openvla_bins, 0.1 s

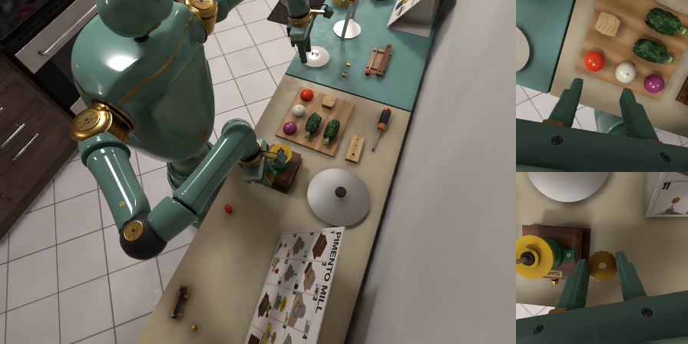R 29 14 817, 35 45 82, -14 89 -43, 33. L 165 -407 968, 27 48 83, -30 86 -40, 46. Base. Camera 940, -5 -43 -90

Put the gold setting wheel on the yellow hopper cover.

135 108 132 127 124 119 53 128 128 128 128 128 128 106 128 128 128
